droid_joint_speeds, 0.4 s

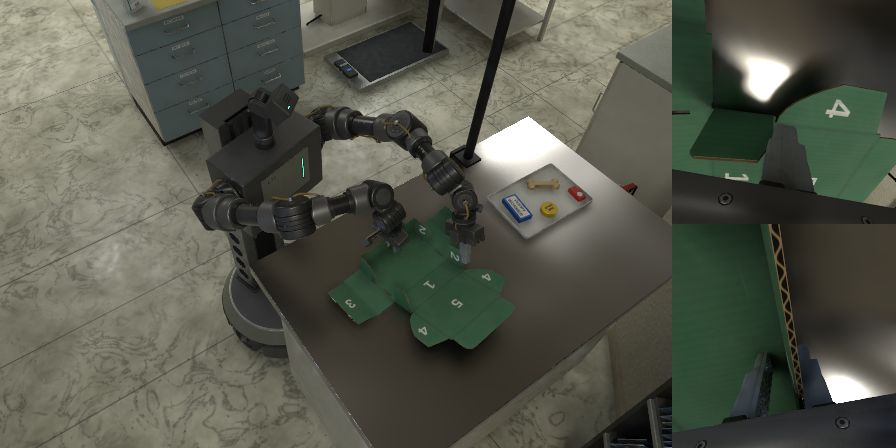R joints 121 -3 -107 74 -66 40 89, 539 51 17, -3 22 -98, -100 8 5, 25. L joints 119 5 -122 45 -60 36 40, 752 128 66, 38 -23 -90, 90 -14 42, 0. Torso joints 616. Base. Camera 1059 -792 1423, -40 45 -80, 75 66 -1

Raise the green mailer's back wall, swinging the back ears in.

[0.03, 0.00, -0.07, 0.02, 0.09, 0.04, 0.05, 0.77, 0.22, 0.38, 0.28, 0.85, -0.09, -0.36, 0.32, 1.00, 0.000, 0.000, 0.000, 0.000]
